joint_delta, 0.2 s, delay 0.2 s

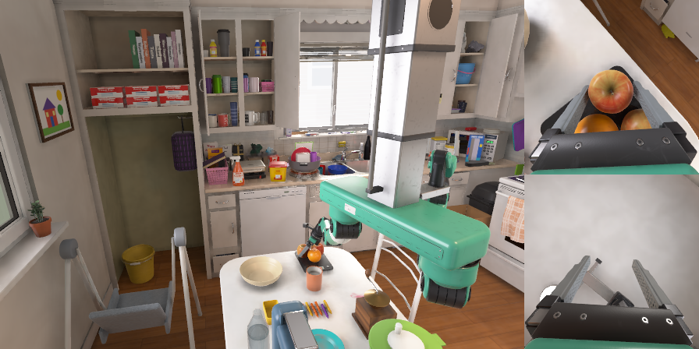R joints -40 65 95 -1 -10 1, 399 136 1551, 39 32 86, -64 77 0, 80. L joints 61 47 39 150 73 75, 157 721 789, -30 44 -85, 77 64 5, 80. Torso joints 233. Base. Camera -738 -620 1780, 41 86 -30, 90 -44 -2

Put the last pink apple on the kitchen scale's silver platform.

R500500500501500499500 L476459668507622458500 B500500500
